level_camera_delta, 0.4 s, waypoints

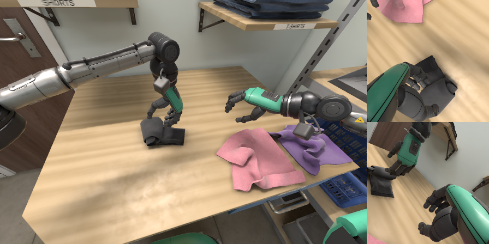R 179 310 331, -33 90 29, -68 -44 59, 30, tips 15 24 124, 21 70 125, 4 69 125, -13 71 122, -28 72 109. L -68 336 320, -58 82 -2, -81 -58 -5, 45, tips 14 -17 124, 21 -77 125, 4 -77 125, -13 -77 122, -28 -79 110. Base. Head -12 36. Camera 1233, 3 73 68, 100 -4 0

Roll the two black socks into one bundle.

R500500500500500500501t500500500i500499500m500500500r500500500l500500500 L476498500505490457506t501503500i500496500m500496500r500496500l500496500 B500500500
